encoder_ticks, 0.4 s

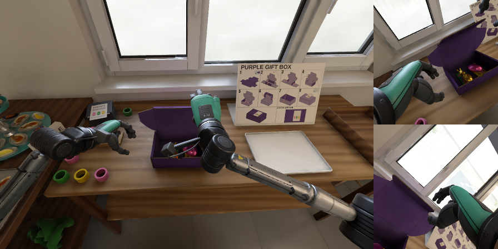R joints 36 36 -58 126 -30 -73 61, 519 -68 259, 73 -9 -68, 69 12 72, 42, tips 15 19 124, 24 76 125, 6 76 125, -10 40 66, -22 39 59. L joints 7 41 -11 124 40 -60 29, 474 168 164, 13 -35 -93, -98 12 -18, 46, tips 15 -16 125, 23 -76 125, 6 -77 125, -10 -40 66, -22 -39 60. Torso joints 290. Base. Head -3 40. Camera 119 -5 588, 71 -5 -70, -6 -100 0
2454,2455,1389,3484,1704,1217,2747,42,15,19,124,24,76,125,6,76,125,-10,40,66,-22,39,59,2125,2515,1921,3459,2505,1368,2383,46,15,-16,125,23,-76,125,6,-77,125,-10,-40,66,-22,-39,60,290,0,0,2048,2009,2501

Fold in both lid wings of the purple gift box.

2499,2645,1460,3532,2039,1405,2654,42,15,19,124,24,75,125,6,76,125,-10,40,65,-22,39,59,2153,2476,2006,3427,2527,1342,2505,35,15,-27,123,23,-71,124,6,-71,124,-10,-41,65,-21,-39,59,290,0,0,2048,2009,2501
